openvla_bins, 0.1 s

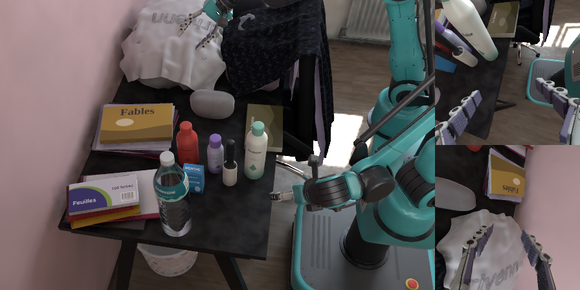R -87 -346 1445, -65 54 54, -76 -51 -41, 65. L 214 134 1251, -17 11 98, 97 -15 19, 113. Camera 1905, 0 -63 -78

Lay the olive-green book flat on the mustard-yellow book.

131 113 128 128 130 132 143 134 117 141 117 129 130 248
